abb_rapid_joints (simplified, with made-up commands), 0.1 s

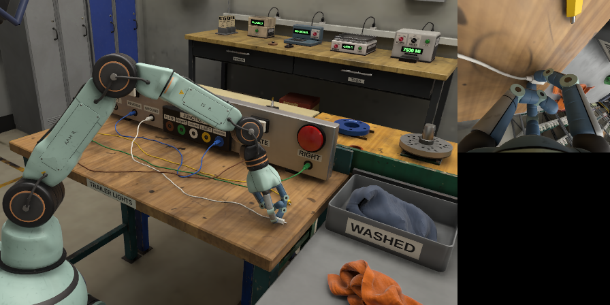R joints 49 21 90 -10 41 48, 353 -487 873, 2 -42 -91, 3 -91 42, 18, tips 0 28 100, 12 2 143, -11 2 142. Torso joints 93. Base. Camera -487 -884 1485, 76 50 -42, 57 -82 4
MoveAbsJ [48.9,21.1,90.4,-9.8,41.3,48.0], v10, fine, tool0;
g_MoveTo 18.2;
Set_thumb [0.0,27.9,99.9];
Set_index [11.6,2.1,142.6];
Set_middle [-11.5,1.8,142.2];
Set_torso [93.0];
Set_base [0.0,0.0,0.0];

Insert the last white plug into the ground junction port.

MoveAbsJ [49.0,20.8,90.1,-9.6,41.9,47.8], v20, fine, tool0;
g_MoveTo 3.4;
Set_thumb [0.0,27.8,99.8];
Set_index [-3.7,0.7,134.6];
Set_middle [3.5,0.6,134.4];
